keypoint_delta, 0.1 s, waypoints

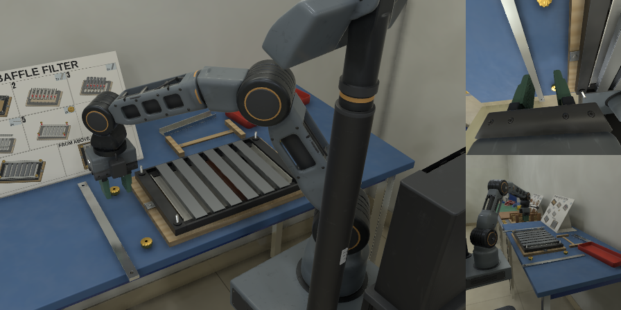R -254 679 881, 0 100 0, 86 0 51, 36. Base. Camera 766, 1 56 83, 100 -1 0

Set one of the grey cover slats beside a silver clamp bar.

R595497557502500500502499500 B500500500
